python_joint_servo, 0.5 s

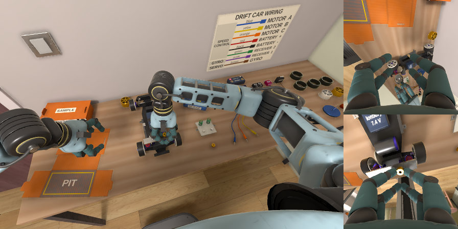R joints 61 32 -73 102 -104 97 -7, 407 -81 136, -17 5 -98, -28 -96 0, 10, tips 19 -14 130, 19 12 131, -19 6 130, -19 -6 130. L joints 48 59 -57 132 -121 76 50, 435 140 202, 37 -26 -89, 88 -22 43, 36, tips 19 26 131, 19 -26 131, -19 -26 132, -19 26 131. Torso joints 763. Base. Head -17 53. Camera 125 -22 655, 58 -18 -80, -29 -96 0
right.servo_j([1.060, 0.554, -1.275, 1.776, -1.818, 1.686, -0.128])
right.gripper.move(0.010)
right.move_thumb(0.019, -0.014, 0.130)
right.move_index(0.019, 0.012, 0.131)
right.move_middle(-0.019, 0.006, 0.130)
right.move_ring(-0.019, -0.006, 0.130)
left.servo_j([0.846, 1.037, -1.003, 2.307, -2.120, 1.330, 0.868])
left.gripper.move(0.036)
left.move_thumb(0.019, 0.026, 0.131)
left.move_index(0.019, -0.026, 0.131)
left.move_middle(-0.019, -0.026, 0.132)
left.move_ring(-0.019, 0.026, 0.131)
torso.move(0.763)
base.move(0.000, 0.000, 0.000)
head.move(-0.299, 0.920)

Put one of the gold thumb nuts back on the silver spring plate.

right.servo_j([0.930, 0.600, -1.154, 1.882, -1.990, 1.580, 1.149])
right.gripper.move(0.000)
right.move_thumb(0.019, -0.007, 0.127)
right.move_index(0.019, -0.002, 0.125)
right.move_middle(-0.019, -0.006, 0.125)
right.move_ring(-0.019, 0.006, 0.125)
left.servo_j([0.846, 1.036, -1.004, 2.305, -2.120, 1.330, 0.867])
left.move_ring(-0.019, 0.027, 0.131)
